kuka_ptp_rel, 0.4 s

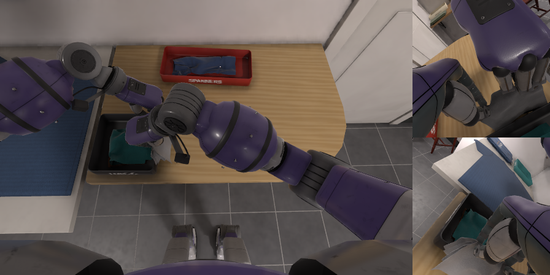R joints 38 9 -63 108 34 -73 -23, 290 145 144, 15 0 -99, 0 100 0, 0, tips 13 38 124, 17 53 124, 6 45 63, -10 43 56. L joints 43 49 -48 103 86 -68 -56, 367 146 143, -4 0 -100, 0 100 0, 0, tips 16 -39 123, 16 -54 124, 7 -45 63, -11 -43 56. Torso joints 517. Base. Head 0 66. Camera 89 0 639, 41 0 -91, 0 -100 0

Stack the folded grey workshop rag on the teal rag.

R: PTP_REL {A1 0.47, A2 -4.55, A3 -1.56, A4 -6.07, A5 -1.91, A6 2.08, A7 -0.10}
L: PTP_REL {A1 -1.38, A2 2.01, A3 1.31, A4 -2.97, A5 2.83, A6 0.13, A7 -5.45}
